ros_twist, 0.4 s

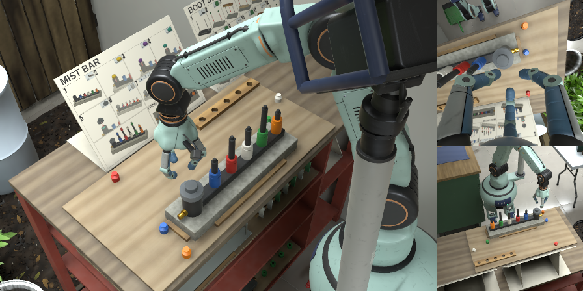R 390 192 224, -3 0 -100, 71 70 -2, 37, tips 0 -27 146, 23 13 146, -23 13 146. Base. Camera -176 682 1082, 46 -51 -73, -74 -67 0

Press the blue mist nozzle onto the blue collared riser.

twist: {linear: {x: 0.022, y: 0.132, z: -0.156}, angular: {x: -0.02, y: -0.03, z: -0.49}}
gripper: {position: 0.037}
thumb: {thumb_x: 0.000, thumb_y: 0.000, thumb_z: 0.000}
index: {index_x: 0.000, index_y: 0.000, index_z: 0.000}
middle: {middle_x: 0.000, middle_y: 0.000, middle_z: 0.000}
cmd_vel: {linear: {x: 0.000, y: 0.000}, angular: {z: 0.000}}
